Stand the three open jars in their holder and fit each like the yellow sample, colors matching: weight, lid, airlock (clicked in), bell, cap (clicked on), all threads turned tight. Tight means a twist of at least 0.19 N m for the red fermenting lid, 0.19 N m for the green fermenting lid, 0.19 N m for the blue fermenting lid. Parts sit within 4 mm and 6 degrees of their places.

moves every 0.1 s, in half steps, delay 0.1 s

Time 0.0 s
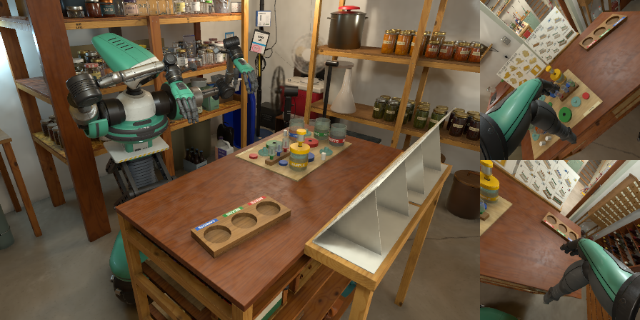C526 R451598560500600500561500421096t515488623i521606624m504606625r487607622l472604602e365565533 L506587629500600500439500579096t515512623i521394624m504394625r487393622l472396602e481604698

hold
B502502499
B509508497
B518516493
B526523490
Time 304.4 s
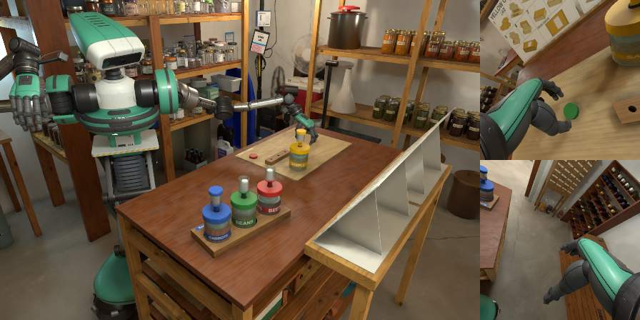C526 R352576484501600500532500405096t515488623i521606624m504606625r487607622l472604602e273576510 L584652621500600500414500550054t515488624i524419626m506419625r490460566l479461560e481614637

L498528499
L498534499
L500530500t500495500i500503500m500503500
L500524500t500493500i500505500m500505500
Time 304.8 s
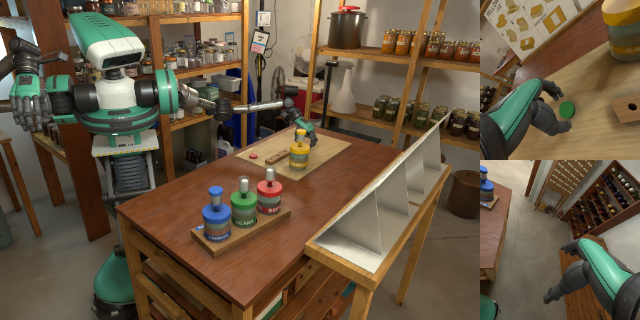C526 R352576484501600500532500405096t515488623i521606624m504606625r487607622l472604602e273576510 L583658620500600500414500551053t515488624i524419626m506419625r490460566l479461560e481616637

L500516500i500505500m500505500
L500508500t500495500i500506500m500505500
Lt500496500i500506500m500505500
Li500506500m500505500
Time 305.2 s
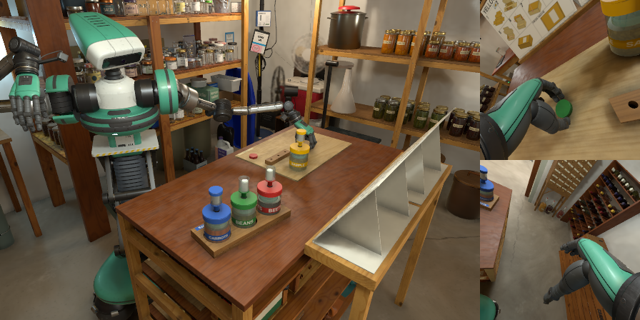C526 R351576484501600500532500405096t515488623i521606624m504606625r487607622l472604602e273576510 L583661620500600500414500550041t515481625i524426626m506425625r490460566l479461560e481617636

Lt500496500i500506500m500505500
Lt501500500i500501500m500505500
Lm500505500
Lt501494499i500504499m500501500
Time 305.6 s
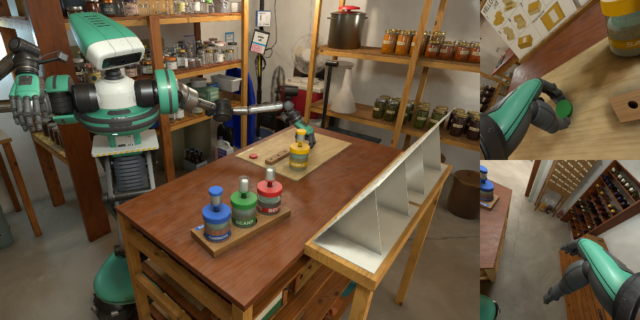C526 R351576484501600500532500405096t515488623i521606624m504606625r487607622l472604602e273576510 L583660620500600500414500550036t515481625i524429626m506430625r490460566l479461560e481617636

Lt501486497i499509498m500503498r500499498l500499498
Lt501478495i499511497m500507497r500500497l501500497
Lt501477495i498512497m499509497l501500497
Lr500500497l501499497
Lt502479495r500500497l501500497
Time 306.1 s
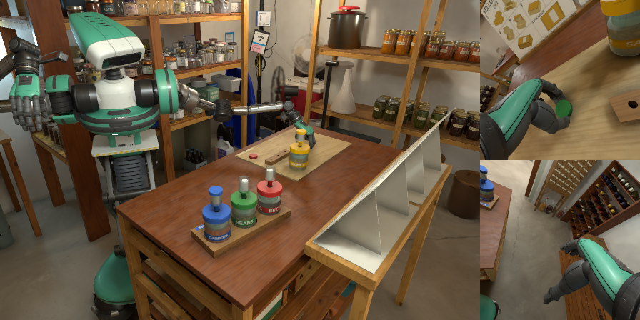C526 R351576484501600500532500405096t515488623i521606624m504606625r487607622l472604602e273576510 L583661620500600500414500550034t515479624i524431625m506431625r490460564l479461557e481617636

Lr500500497l500500498
Lr500500497l500500498
hold
L500498500r500499497l500499498
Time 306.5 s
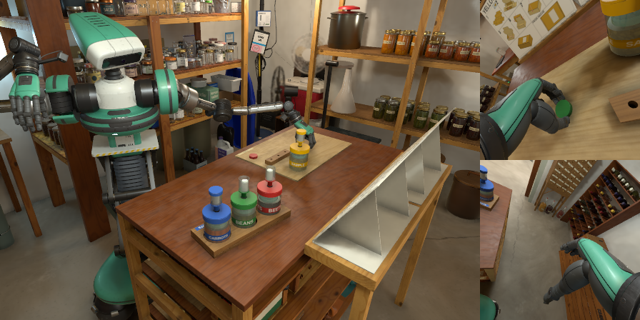C526 R351576484501600500532500405096t515488623i521606624m504606625r487607622l472604602e273576510 L583661620500600500414500550033t515479624i524431625m505431625r491460560l479460554e481617636

L497482497
L492464491
L477444474500502500500r499499499l500499499
L463430457500504500500
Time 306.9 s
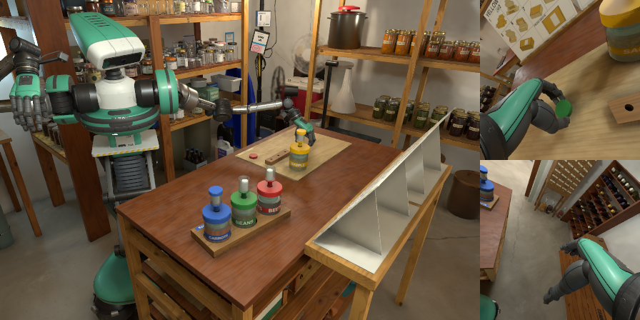C526 R352576484501600500532500405096t515488623i521606624m504606625r487607622l472604602e273576510 L582655619500600500414500551033t515479624i524431625m505431625r491459557l479460552e480617637

L455426448500506500500
L453424444500506500500t501479495r500499499l500499499e488496518
L453424441499506502500
L453424441499508502500
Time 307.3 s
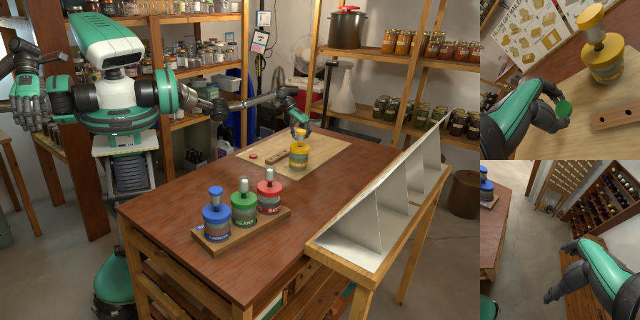C526 R352576484501600500532500405096t515488623i521606624m504606625r487607622l472604602e273576510 L573639608501600501416500554033t514479624i524431625m505431625r490458556l478458551e476617641

L453422441499508502500
L454422439499506502500
L455424438499506502500
L455430435500506503500
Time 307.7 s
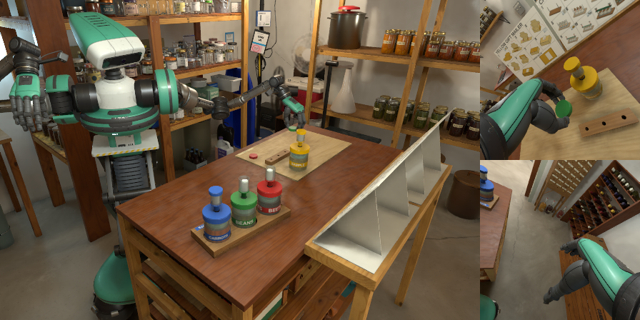C526 R352576484501600500532500405096t515488623i521606624m504606625r487607622l472604602e273576510 L564624597501600500418501557033t514479624i524431625m505431625r490458556l478458551e477615641

L450446428500508503500
L446464420499508502500e513484493
L444480413499508502500
L444488411500510500500
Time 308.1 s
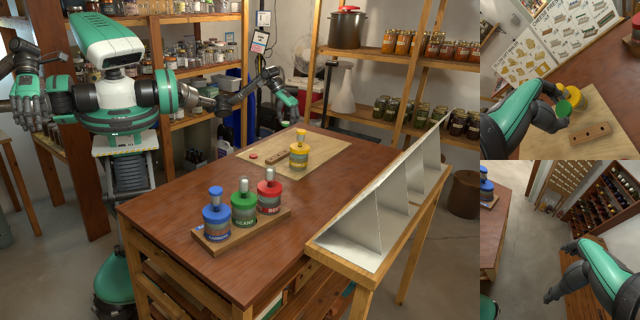C526 R352576484501600500532500405096t515488623i521606624m504606625r487607622l472604602e273576510 L552612579500600500421500562033t514479624i524431625m505431625r490458556l478458551e481612639

L445492409500510500500
L448492409499510502500
L449492407499508502500
L450490406499508502500
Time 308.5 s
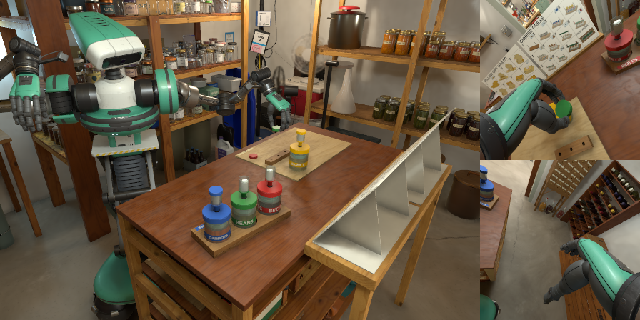C526 R352576484501600500532500405096t515488623i521606624m504606625r487607622l472604602e273576510 L542610561500600501426500567033t514479624i524431625m505431625r490458556l478458551e485609636

L452490407499510502500
L455492407499510502500
L456492405499508502500
L457492403497508500500
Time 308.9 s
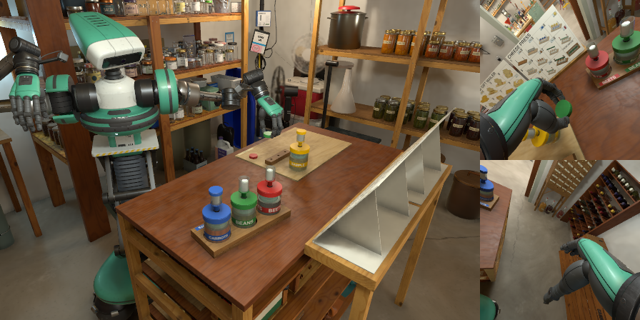C526 R352576484501600500532500405096t515488623i521606624m504606625r487607622l472604602e273576510 L531608541500600501430499571033t514479624i524431625m505431625r490458556l478458551e492600629

L459492402497510500500
L461492402500510500500
L464490401500508500500
L465490400497508500500e510422431
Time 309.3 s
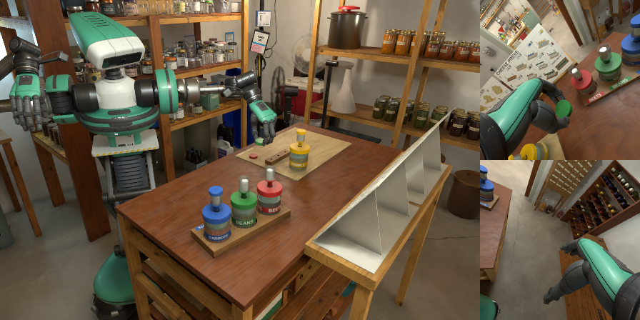C526 R352576484501600500532500405096t515488623i521606624m504606625r487607622l472604602e273576510 L522605516500600501435499576033t514479624i524431625m505431625r490458556l478458551e497584618

L467492398497508500500e502430424
L469492398499510502500e496438417
L472490398497510500500
L472494398497508500500
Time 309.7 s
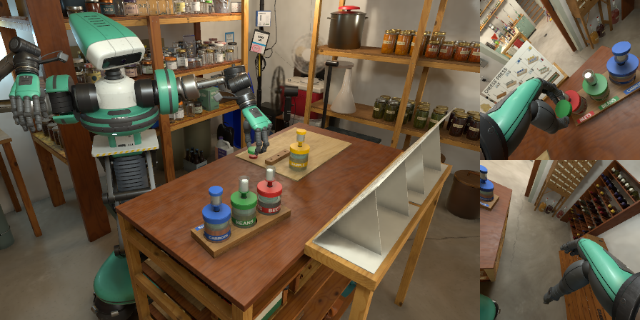C526 R352576484501600500532500405096t515488623i521606624m504606625r487607622l472604602e273576510 L516604497500600501440499580033t514479624i524431625m505431625r490458556l478458551e498568601

L475502400497508500500
L479512408497508500500
L487518433498506499500
L493520458
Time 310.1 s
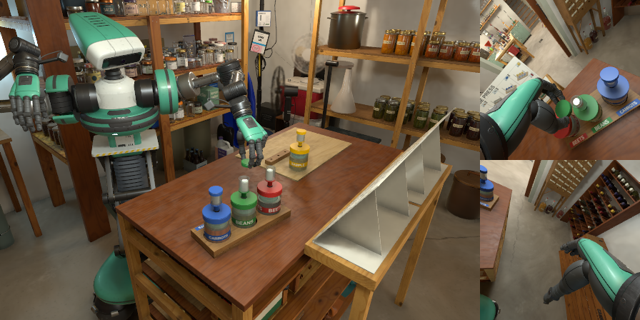C526 R351576484501600500532500405096t515488623i521606624m504606625r487607622l472604602e273576510 L510605474500600501445499584033t514479624i524431625m505431625r490458556l478458551e493560581

L498512483
L500504497
hold
hold
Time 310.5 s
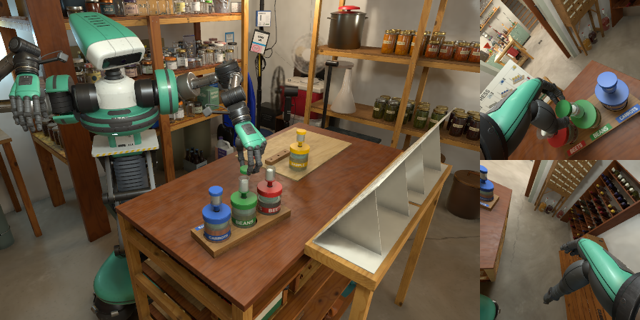C526 R352576484501600500532500405096t515488623i521606624m504606625r487607622l472604602e273576510 L509607470500600500446500584033t514479624i524431625m505431625r490458556l478458551e492560576

L492510494
L486520489e494496488
L491526492e496498492
L497524497e500502497
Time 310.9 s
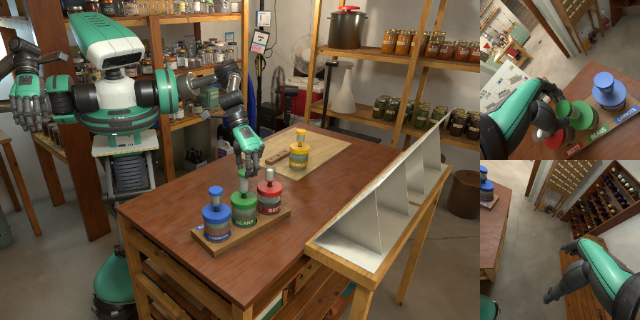C526 R352576484501600500532500405096t515488623i521606624m504606625r487607622l472604602e273576510 L508610469501600500446500584033t514479624i524431625m505431625r490458556l478458551e491559575

L500520500499500502500e501504498
L502514501t501484497i499509498m501507498r500499500
Lt501495499i500503499m500502499
Lt500501500i500499500m500499500r500501500
